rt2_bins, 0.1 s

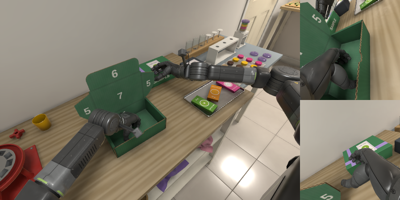R 659 -224 136, 56 69 -47, 78 -63 -1, 67, tips 15 6 125, 21 88 126, 4 88 125, -12 89 122, -27 91 109. L 527 12 16, 1 0 -100, -45 89 0, 69, tips 15 -4 124, 21 -89 125, 5 -86 124, -13 -88 122, -27 -90 109. Base. Camera 167 178 585, 57 -43 -70, -63 -77 -4

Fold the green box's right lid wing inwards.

0 123 134 128 128 128 128 87 128 130 128 128 126 128 128 126 128 128 126 128 128 126 128 128 128 128 128 128 128 79 128 128 128 128 128 128 128 128 128 128 128 128 128 128 128 128 128 128
